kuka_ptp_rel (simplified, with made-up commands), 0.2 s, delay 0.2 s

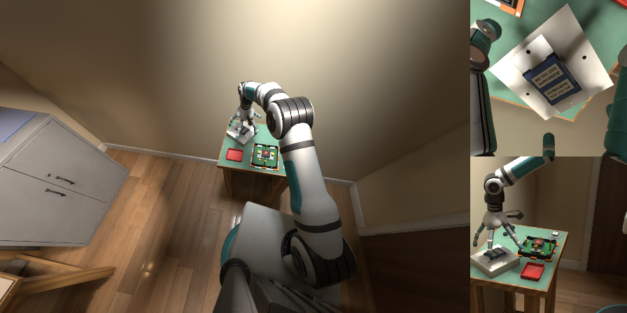R joints -32 57 64 0 59 -35, 645 359 103, 0 0 -100, 39 92 0, 158, tips 0 -86 147, 113 -36 130, 52 71 147, -51 71 147, -111 -36 131. Torso joints 704. Camera 7 210 834, 48 16 -86, 31 -95 0

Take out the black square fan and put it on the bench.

PTP_REL {A1 0.37, A2 -2.13, A3 3.62, A4 -0.08, A5 -1.68, A6 2.71}
GRIP(129.1)
SET_thumb({thumb_x 0.0, thumb_y 2.6, thumb_z 0.0})
SET_middle({middle_x -3.8, middle_y -5.3, middle_z -0.4})
SET_ring({ring_x 4.0, ring_y -6.2, ring_z -0.4})
